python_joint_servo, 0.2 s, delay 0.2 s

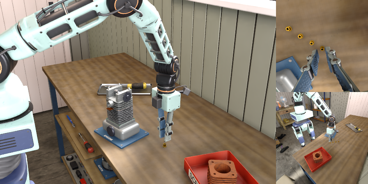R joints 15 62 31 93 -45 39 27, 552 68 55, -1 1 -100, 20 -98 -1, 21. Torso joints 453. Base. Camera 97 -823 680, 33 85 -41, 93 -38 -3
arm.servo_j([0.257, 1.078, 0.536, 1.616, -0.780, 0.680, 0.473])
arm.gripper.move(0.021)
torso.move(0.453)
base.move(0.000, 0.000, 0.000)

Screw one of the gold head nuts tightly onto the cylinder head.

arm.servo_j([0.247, 1.094, 0.518, 1.613, -0.791, 0.656, 0.482])
